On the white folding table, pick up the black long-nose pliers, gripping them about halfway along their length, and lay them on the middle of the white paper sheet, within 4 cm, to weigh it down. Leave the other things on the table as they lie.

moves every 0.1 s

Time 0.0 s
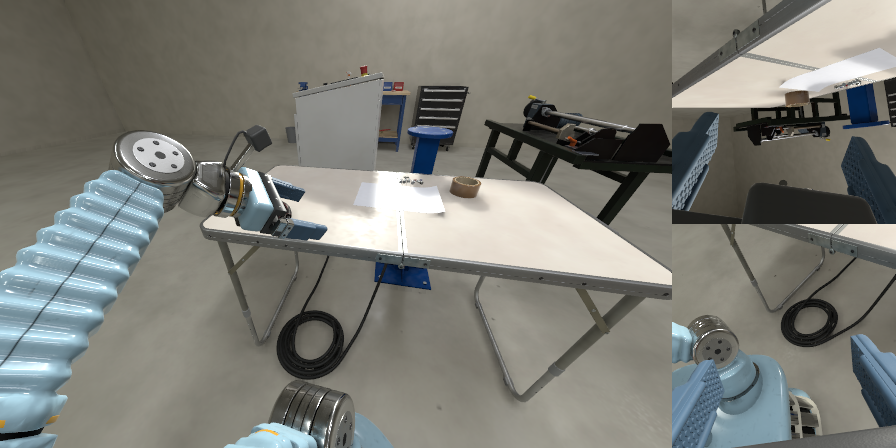C533 R578551268444555563579511560094e566540168 L490551339569551551456473586094e453555237

R500499500 L500499500
R500497500 L500497500
R500491500e500492500 L500491500e500492500
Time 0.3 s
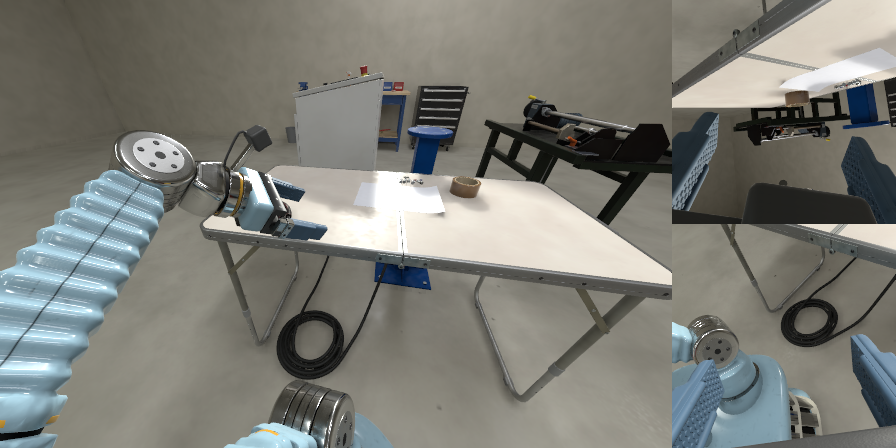C533 R578551268445555563579511560094e566540168 L490551339569551551456473586094e453555237

R500482500e500483500 L500482500e500483500
R499474500e500477500 L499475500e500476500
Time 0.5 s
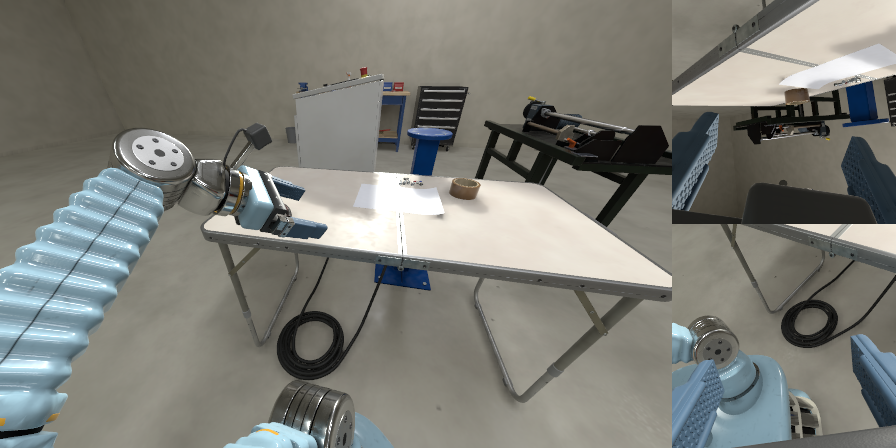C533 R578551268445555563579511560094e566540168 L490550339569551551456473586094e453555237

R499471500e500476501 L499472500e501476501
R500472500e500477501 L500472500e501476501
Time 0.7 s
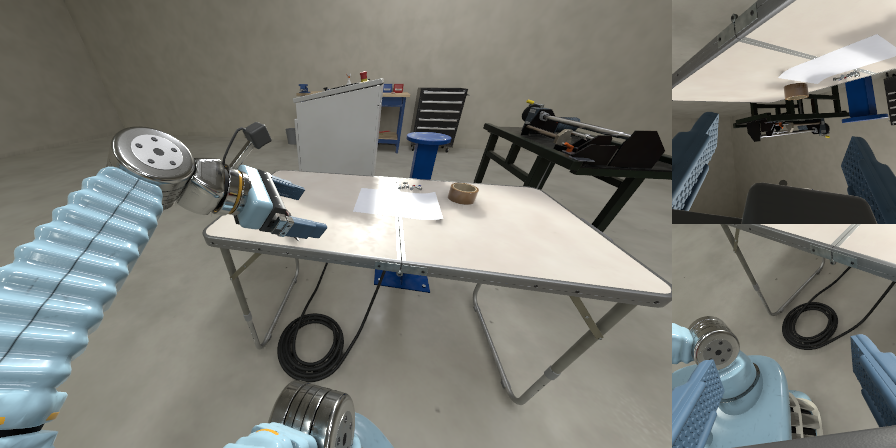C533 R577550268445555563579511560094e566539168 L490550339569551551456473586094e454554238

R500475500e500477501 L500474500e500477501
R500478500e500478499 L500477500e500478500
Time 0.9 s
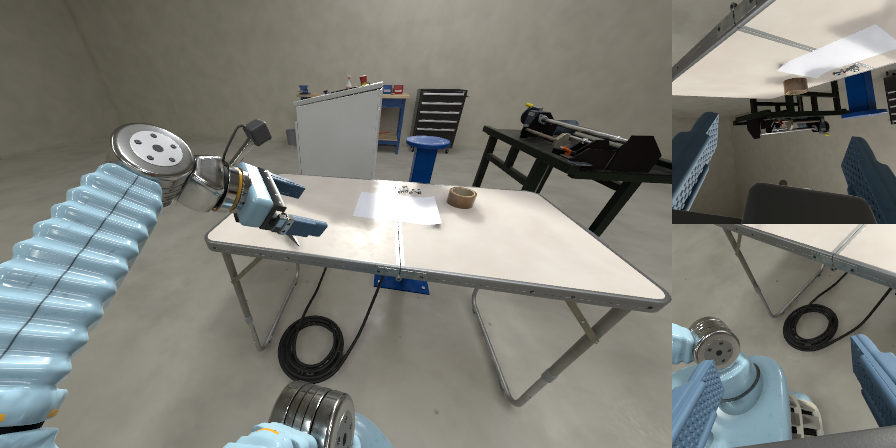C533 R578549268445555563579511560094e566538168 L490549339569551551456473586094e454553238

R499477500e500478500 L499477500e500478500
R500477499e500478500 L500477500e500479499
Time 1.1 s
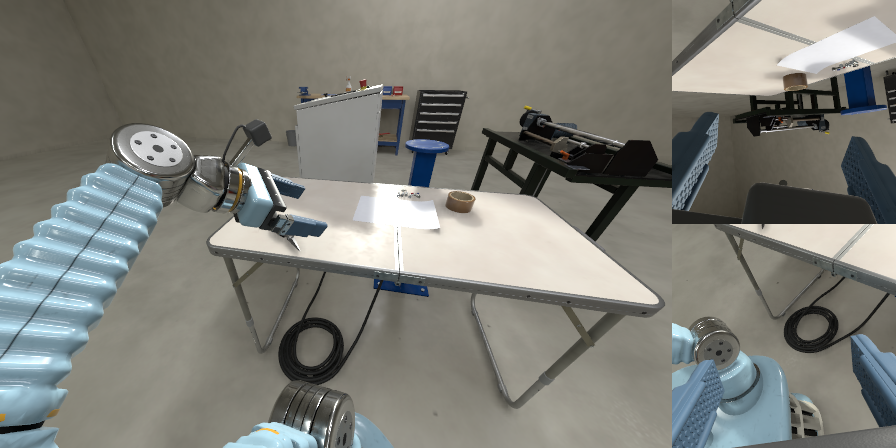C533 R577549268445555563579511560094e566539168 L490549339569551551456473586094e454554238

R500477499e500478500 L500478500e500479499
R500482500e500479498 L500483500e499480498
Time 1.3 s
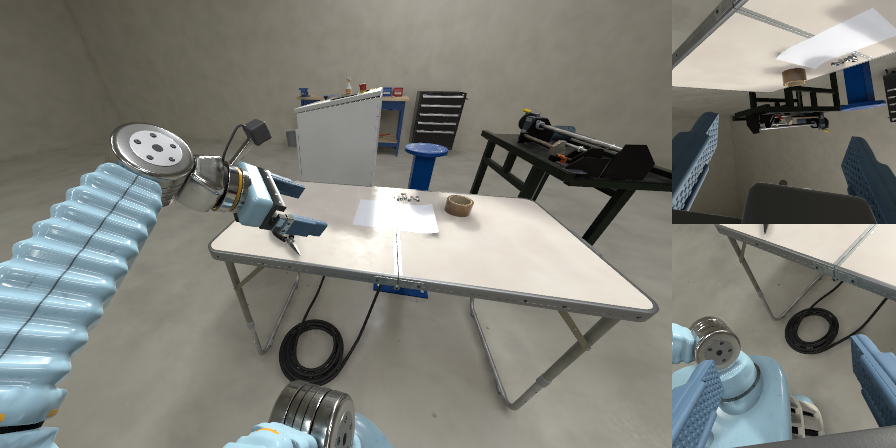C533 R577549268444555563579511560094e566538168 L490549339569551551456473586094e454553238

R500490500e500485498 L499490499e499487497
hold
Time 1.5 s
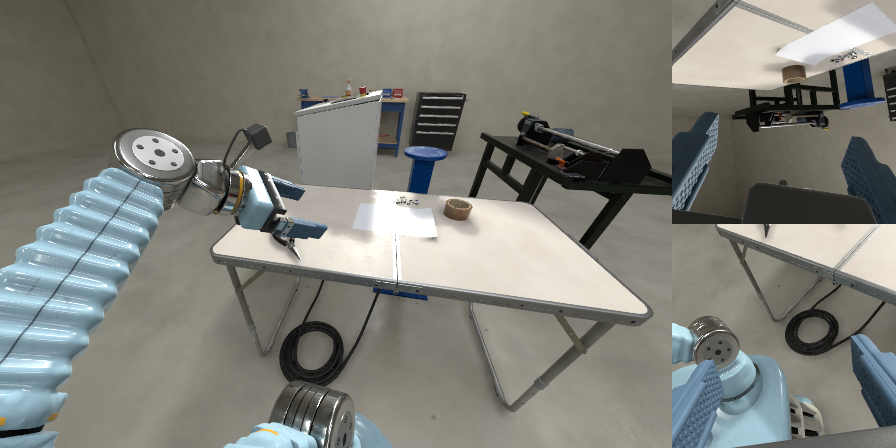C533 R578551268445555563579511560094e566540168 L490551339569551552456473586094e453555237

hold
hold
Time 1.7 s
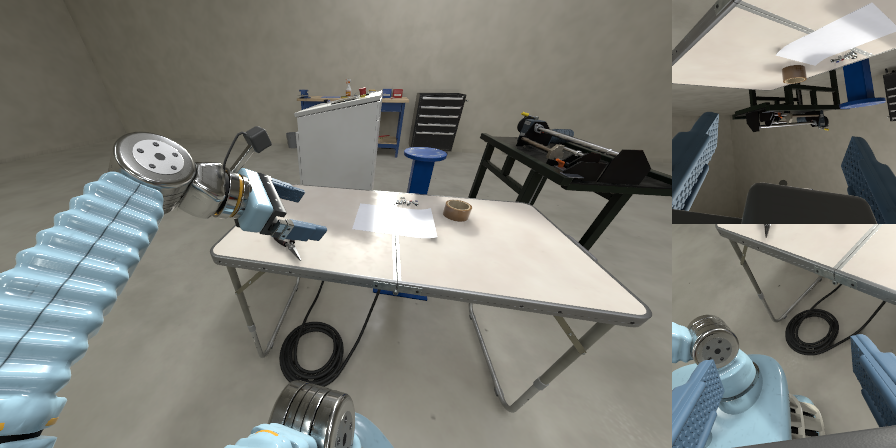C533 R578551268444555563579511560094e566540168 L490551339569551551456473586094e453555237

hold
hold
L499501503501502503500
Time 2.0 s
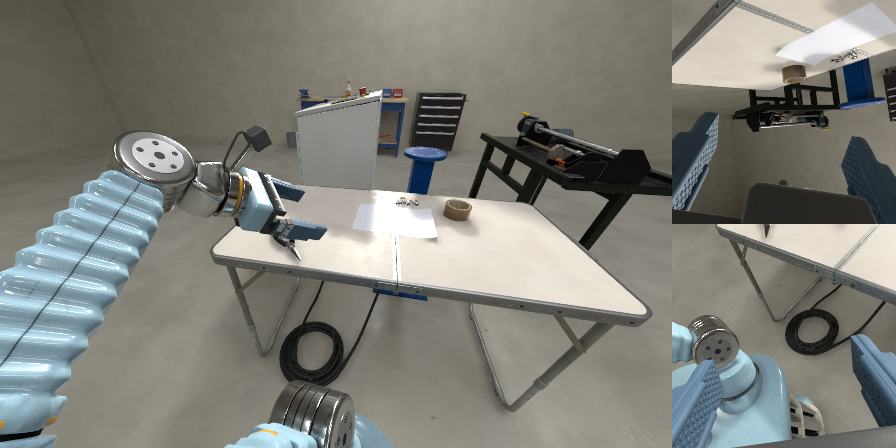C533 R578551268445555563579511560094e566540168 L490551339569551551456473586094e453555237

L497503506502504506500
L495508511503508511500
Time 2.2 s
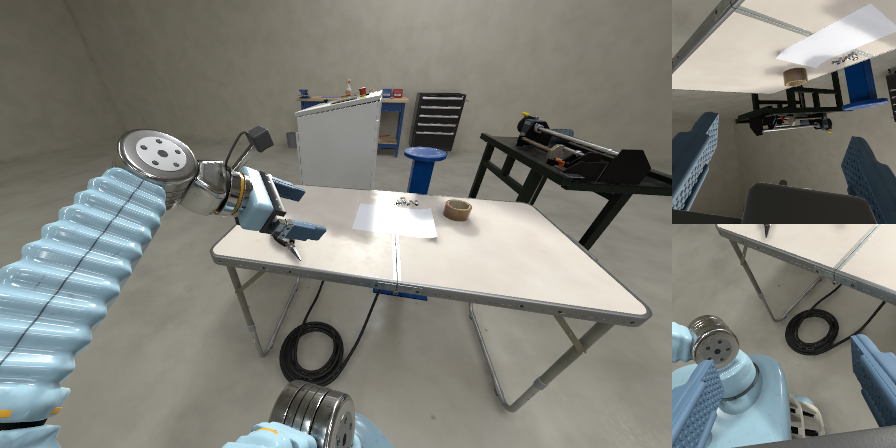C533 R578551268445555563579511560094e566540168 L490551340568552551458471586094e453554239

L492512514504511515500
L490516517505514519500
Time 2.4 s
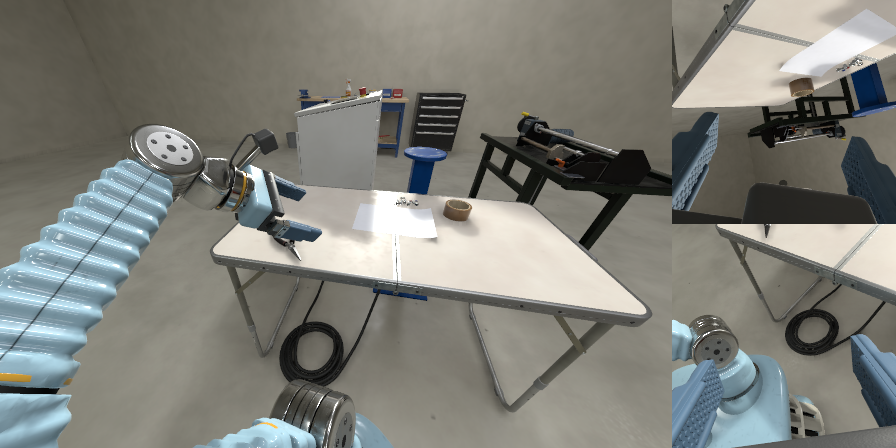C533 R578551268445555563579511560094e566540168 L489553342567557548466466588094e451553243

L489518518505516521500
L489520519506516522500
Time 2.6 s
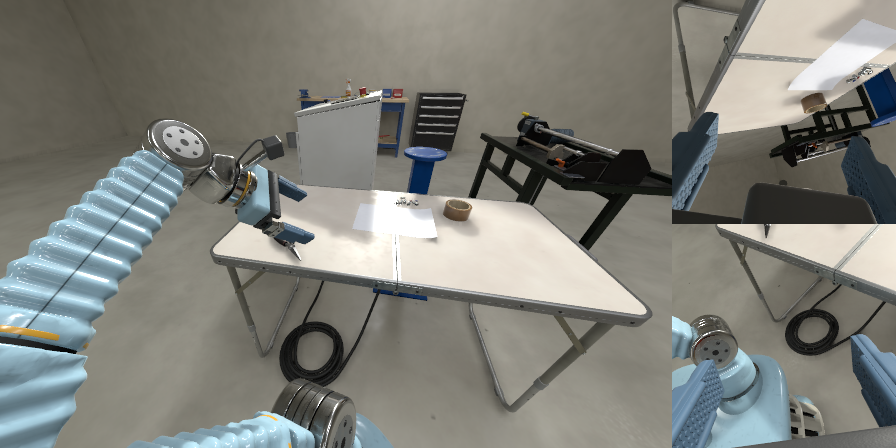C533 R578551268445555563579511560094e566540168 L486558347562566542485457589094e449551249

L489521520506516523500
L488522518506516523500
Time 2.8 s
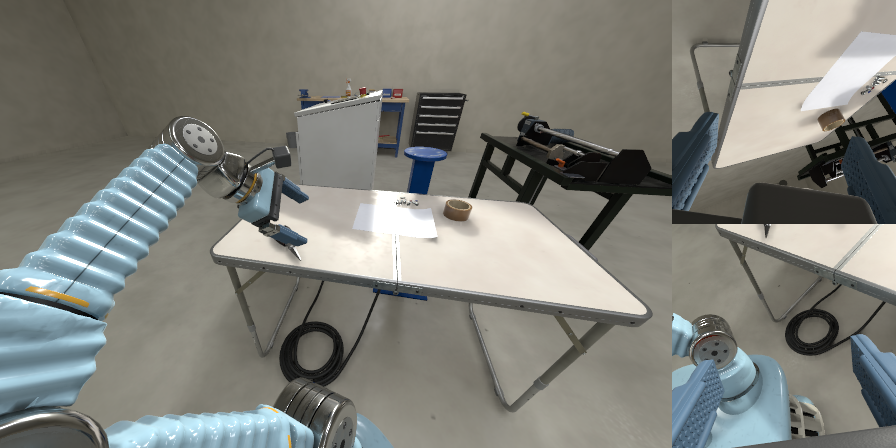C533 R578551268445555563579511560094e566540168 L484563351556573539502452588094e448549254

L488522518506517523500
L488523518507517523500
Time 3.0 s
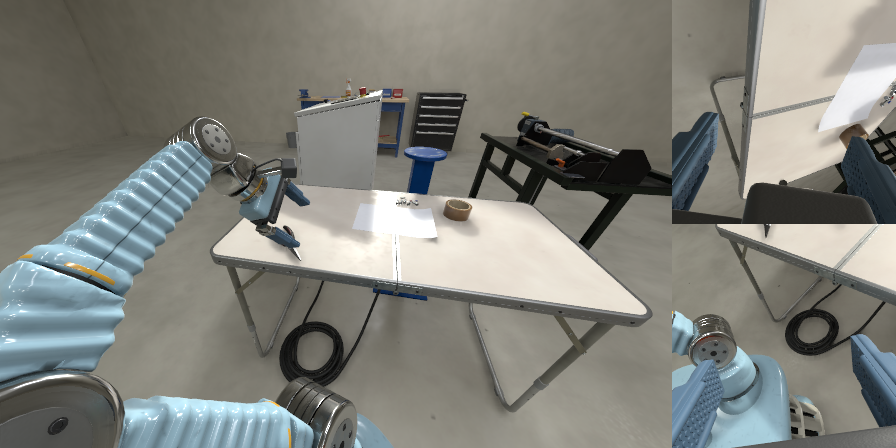C533 R578551268445555563579511560094e566540167 L481567354548580536520450585094e448548259

L489523518507517523500
L489523517506516523500
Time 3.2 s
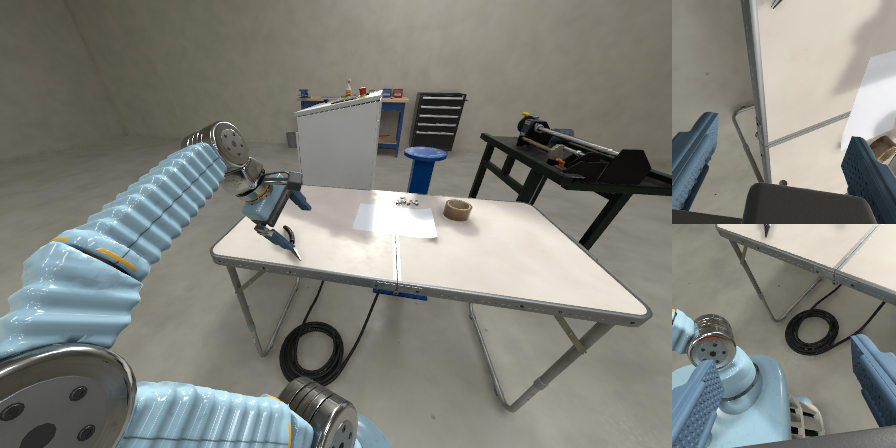C533 R578551268445555563579511560094e566540167 L479572358539585534538451578094e447547262

L489522516506516523500
L488523516506516523500
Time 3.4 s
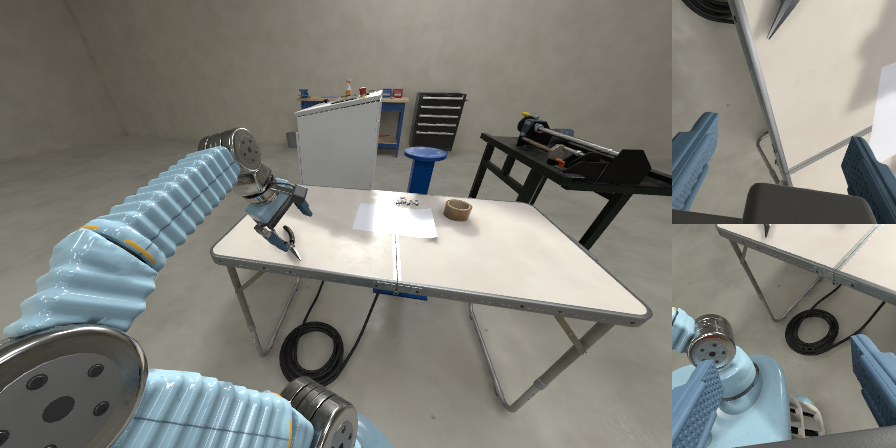C533 R578551268445555563579511560094e566540167 L477577361529589534554455571094e448546265

L488523516507516522500e499498510
L489523516507516522500e499499509
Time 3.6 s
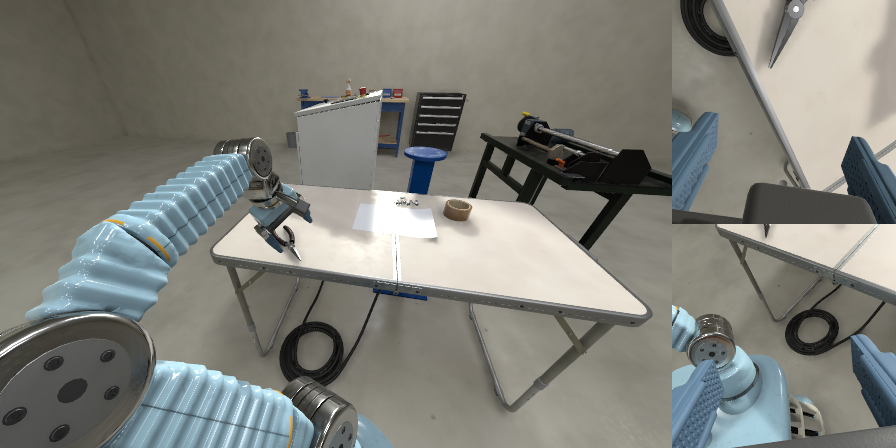C533 R578551268445555563579511560094e566540167 L475582365519592535568462562094e448546268

L489522516507516523500
L489523516506517523500
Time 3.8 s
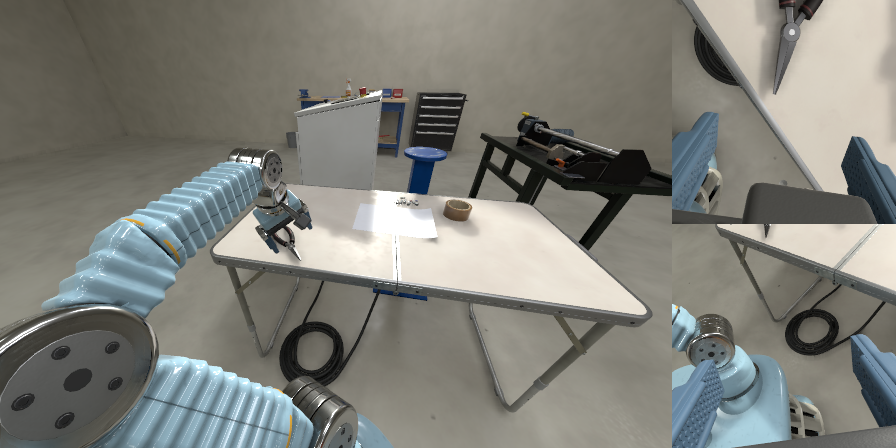C533 R578551268445555563579511560094e566540167 L473586367512592537577468555094e448545269

L490522515506516523500
L491521514506515521500
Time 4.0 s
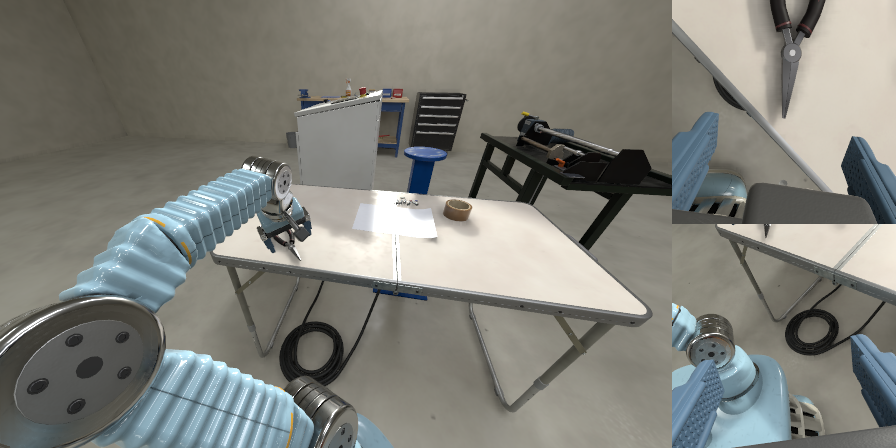C533 R578551268445555563579511560094e566540167 L470592371499591541589482541094e449545271

L493518512506513518500
L494513509504510513500
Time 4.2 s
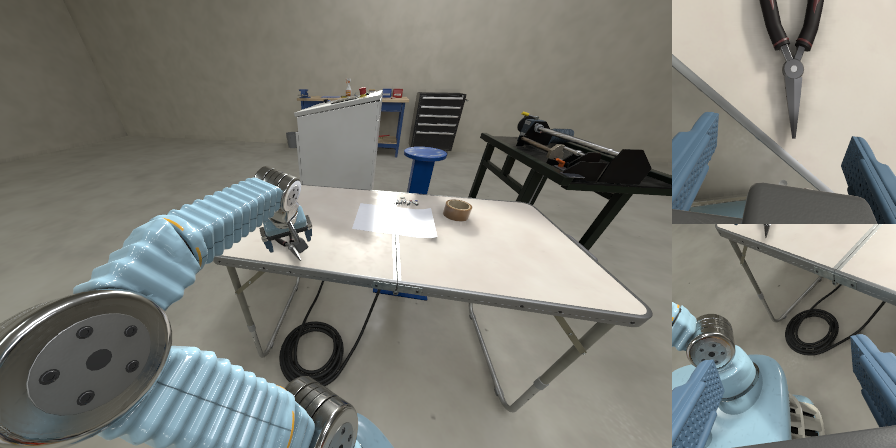C533 R578551268445555563579511560094e566540167 L469596374492589545595493531094e450544271

L496507505503506509500
L498502502
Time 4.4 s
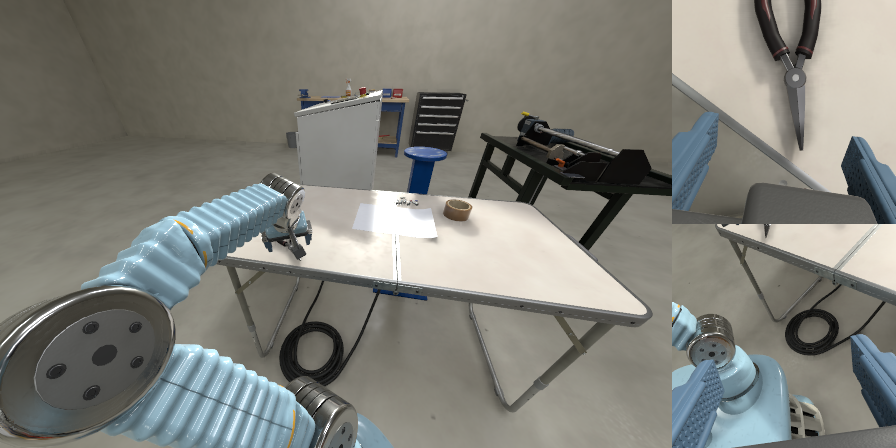C533 R578551268445555563579511560094e566540167 L468598376488587547596499526094e450544272

L499500500501501501500
hold
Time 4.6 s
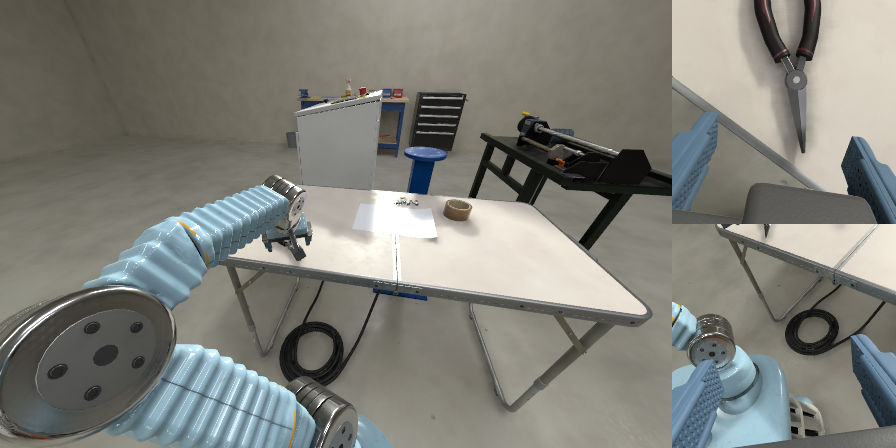C533 R578551268445555563579511560094e566540167 L468598376487587548597500526094e451544272

L500499499500500500500
hold
